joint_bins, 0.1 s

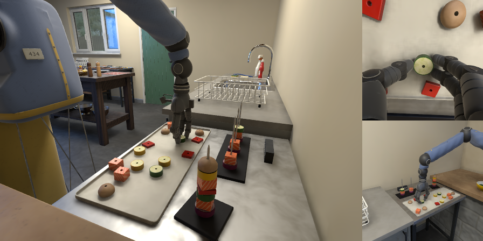R joints 109 16 -120 101 -62 13 91, 742 6 28, -1 0 -100, 13 99 0, 33, tips 0 -28 177, 15 27 178, -15 27 179. Torso joints 658. Camera 917 -664 340, -24 91 -34, 97 25 1

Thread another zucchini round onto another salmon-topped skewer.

128 128 128 128 128 128 128 28 128 130 127 128 127 127 128 126 127 128
